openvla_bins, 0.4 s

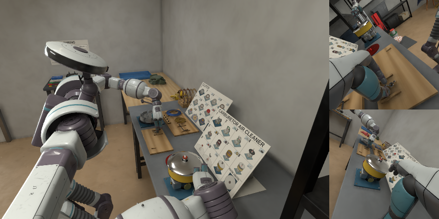R 121 318 709, 4 77 64, 13 -64 76, 119, tips 21 -39 134, 30 155 135, 6 155 137. L -50 140 1419, 4 93 36, -25 -34 91, 0, tips 21 -43 153, 24 -73 155, 9 -54 93. Base. Camera 774, -1 -90 -43

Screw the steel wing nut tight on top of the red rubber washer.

128 128 128 128 128 128 255 128 128 128 128 128 128 128 128 128 128 131 129 128 128 128 0 128 126 128 128 128 128 128 128 128 128 128 128
